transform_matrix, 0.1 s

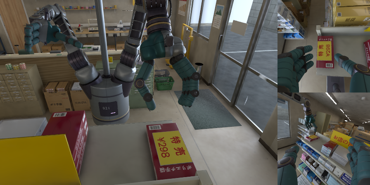R 433 -190 306, 84 52 -14, 54 -80 26, 202, tips 0 -119 232, 37 116 235, 0 116 235, -37 116 235. L 846 281 201, 52 7 -85, 2 -100 -7, 89, tips 0 60 232, 37 -57 234, 0 -57 234, -37 -57 234. Camera 1327 130 534, -85 9 -52, 11 99 -1
right matrix: -0.023 0.536 0.844 0.433 0.295 -0.803 0.518 -0.190 0.955 0.261 -0.140 0.306; gripper: 0.202; thumb: 0.000 -0.119 0.232; index: 0.037 0.116 0.235; middle: 0.000 0.116 0.235; ring: -0.037 0.116 0.235
left matrix: 0.854 0.019 0.520 0.846 -0.020 -0.997 0.069 0.281 0.520 -0.069 -0.851 0.201; gripper: 0.089; thumb: 0.000 0.060 0.232; index: 0.037 -0.057 0.234; middle: 0.000 -0.057 0.234; ring: -0.037 -0.057 0.234

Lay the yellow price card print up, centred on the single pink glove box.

right matrix: -0.023 0.532 0.847 0.434 0.296 -0.805 0.514 -0.189 0.955 0.262 -0.139 0.306
left matrix: 0.756 0.032 0.653 0.826 -0.031 -0.996 0.084 0.280 0.653 -0.084 -0.752 0.229; gripper: 0.090; middle: 0.000 -0.058 0.234; ring: -0.037 -0.058 0.234
